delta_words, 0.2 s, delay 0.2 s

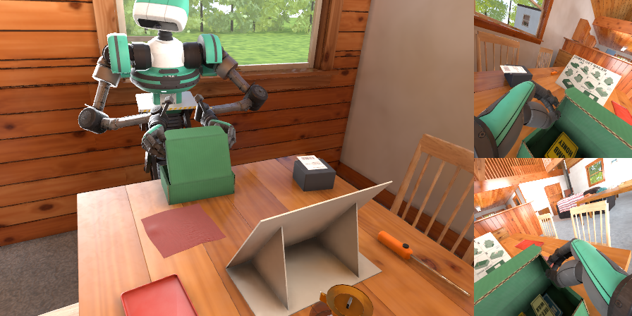R -226 460 973, 61 47 -64, -65 -18 -74, 1, tips 17 39 124, 24 58 127, 6 52 125, -10 43 56, -22 42 51. L -34 460 1047, -3 47 -88, -98 16 11, 1, tips 17 -40 124, 25 -59 127, 7 -53 125, -10 -43 56, -22 -41 51. Base. Camera 607, 2 44 90, 100 -4 0

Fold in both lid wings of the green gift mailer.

R right 1 down 33 away 13 tipnear 4 ccw 1 tipright 2 close 1t494521490i496480493m500496498r500500500l500500500 L left 10 down 35 away 9 tipnear 4 cw 2 tipright 2 close 1t492480490i496517494m499506497r500500500l501500500 B500500500
